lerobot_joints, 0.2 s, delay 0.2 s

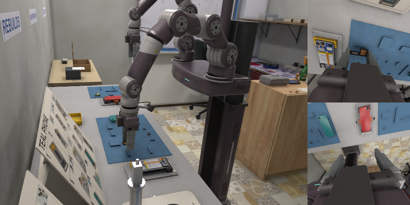R joints 8 0 15 121 0 44 -8, 345 -228 283, 0 0 -100, 0 -100 0, 94. L joints 14 45 30 75 1 30 -14, 491 295 55, 1 -1 -100, 2 -100 1, 51. Torso joints 754. Base. Camera 690 1092 534, -32 -88 -35, -94 32 6
{"right_j1.pos": 7.9, "right_j2.pos": -0.1, "right_j3.pos": 14.7, "right_j4.pos": 121.4, "right_j5.pos": 0.1, "right_j6.pos": 44.0, "right_j7.pos": -8.0, "right_grip.pos": 100, "left_j1.pos": 14.2, "left_j2.pos": 44.8, "left_j3.pos": 29.9, "left_j4.pos": 74.9, "left_j5.pos": 1.2, "left_j6.pos": 30.0, "left_j7.pos": -14.1, "left_grip.pos": 55, "t1.pos": 754.1, "forward.pos": 0.0, "left.pos": 0.0, "turn_left.pos": 0.0}

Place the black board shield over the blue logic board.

{"right_j1.pos": 7.9, "right_j2.pos": 0.0, "right_j3.pos": 14.7, "right_j4.pos": 121.4, "right_j5.pos": 0.0, "right_j6.pos": 44.0, "right_j7.pos": -7.9, "right_grip.pos": 100, "left_j1.pos": 25.1, "left_j2.pos": 48.9, "left_j3.pos": 27.6, "left_j4.pos": 70.2, "left_j5.pos": 0.0, "left_j6.pos": 32.9, "left_j7.pos": -24.9, "left_grip.pos": 51, "t1.pos": 754.1, "forward.pos": 0.0, "left.pos": 0.0, "turn_left.pos": 0.0}
